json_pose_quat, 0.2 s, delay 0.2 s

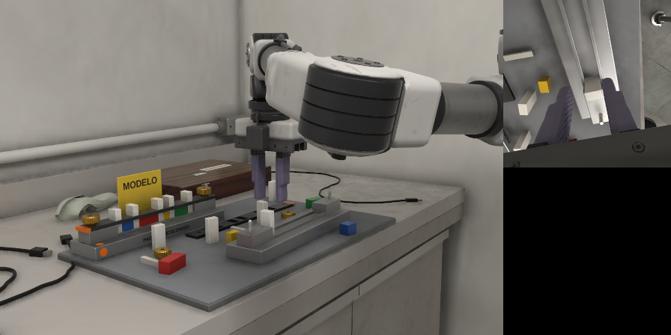R 606 160 106, 1 0 -100, -99 -16 -1, 32. Camera -52 834 317, 71 -68 -18, -69 -72 -2
{"arm": {"position": [0.606, 0.160, 0.106], "rotation": [0.004, -0.762, 0.648, -0.003], "gripper": 0.032}}

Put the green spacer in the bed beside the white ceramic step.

{"arm": {"position": [0.652, 0.061, 0.111], "rotation": [0.004, -0.726, 0.687, -0.002], "gripper": 0.035}}
